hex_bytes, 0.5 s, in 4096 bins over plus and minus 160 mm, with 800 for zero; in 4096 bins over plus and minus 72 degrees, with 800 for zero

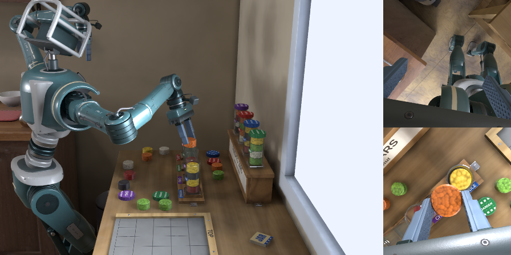R 0 549 1568, 32 93 -15, -45 2 -89, 42. L -487 347 2110, 0 100 0, 52 0 -85, 110. Base. Camera 761, 1 31 95, 100 -2 0

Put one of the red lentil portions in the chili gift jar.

6614AA8BF84D82F71BA39800800800800800800000800800800
